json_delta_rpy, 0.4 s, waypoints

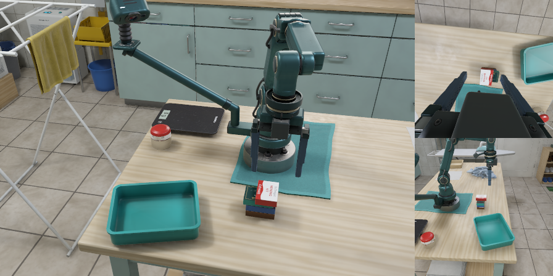R 279 27 183, 0 0 -100, 0 -100 0, 80. Camera 960 32 700, -81 -18 -55, -21 98 -1

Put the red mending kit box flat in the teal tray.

{"arm": {"position": {"x": -12.7, "y": -3.6, "z": -7.9}, "rotation": {"roll": -0.3, "pitch": -1.0, "yaw": 0.0}}}
